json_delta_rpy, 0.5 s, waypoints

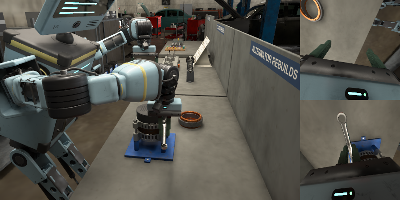R 529 -217 999, 1 0 -100, -100 -4 -1, 12. L 399 217 1112, 0 0 -100, -100 0 0, 110. Base. Camera 569 -885 1397, -12 92 -38, 99 12 -2

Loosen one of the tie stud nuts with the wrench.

{"right": {"position": {"x": 12.7, "y": 11.6, "z": 0.0}, "rotation": {"roll": 0.1, "pitch": -0.1, "yaw": 11.3}, "grip": 0.00}, "left": {"position": {"x": 0.0, "y": 0.6, "z": 0.0}, "rotation": {"roll": -0.4, "pitch": 0.0, "yaw": 0.5}}, "base": {"forward": 0.1, "left": 0.6, "turn_left": 0.0}}
